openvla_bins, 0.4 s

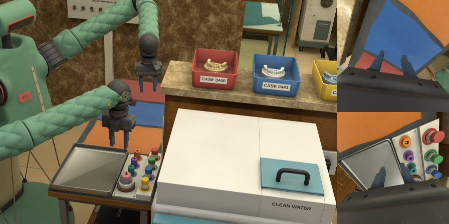R -177 114 1634, -4 87 49, 96 17 -23, 41. L -88 -101 1972, -4 87 49, -98 6 -19, 47. Base. Camera 998, 4 -87 -49

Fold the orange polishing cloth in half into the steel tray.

121 114 170 128 114 120 95 95 162 93 125 166 150 97 128 128 128
